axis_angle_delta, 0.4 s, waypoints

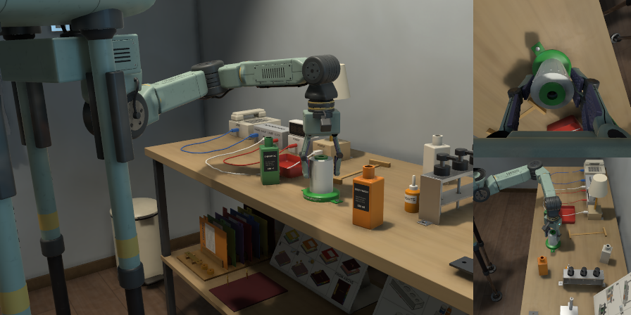R 568 -340 821, 0 1 -100, -58 82 1, 64. Camera -488 -892 1166, 77 59 -25, 60 -80 -5

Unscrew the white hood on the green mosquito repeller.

position: 0.0 0.0 -0.1; rotation: -0.47 0.03 0.88 0.1; gripper: 4.7
